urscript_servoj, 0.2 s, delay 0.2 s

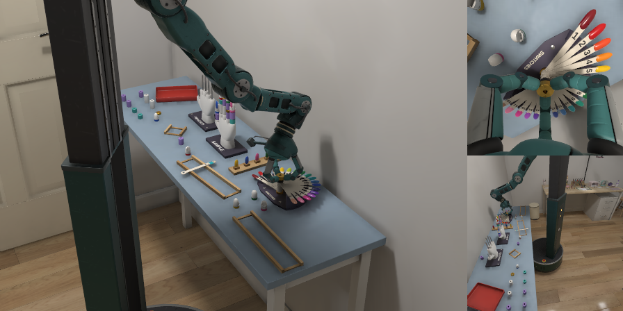R joints -42 29 40 -8 -108 -11, 358 232 834, 0 0 -100, 59 80 0, 19, tips 0 -18 135, 15 9 135, -16 9 135. Torso joints 837. Base. Camera 444 -1397 1870, -12 85 -50, 99 14 -1
servoj([-0.7341, 0.5127, 0.6916, -0.1332, -1.8863, -0.1963])
rq_move(222)
set_thumb([0.000, -0.018, 0.135])
set_index([0.015, 0.009, 0.135])
set_middle([-0.016, 0.009, 0.135])
set_torso([0.837])
set_base([0.000, 0.000, 0.0000])

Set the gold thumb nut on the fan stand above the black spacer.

servoj([-0.5865, 0.4427, 0.8176, 0.3935, -1.8348, 0.6002])
rq_move(248)
set_thumb([0.000, -0.011, 0.130])
set_index([0.005, 0.004, 0.128])
set_middle([-0.003, 0.004, 0.127])
set_base([0.000, 0.000, 0.0005])
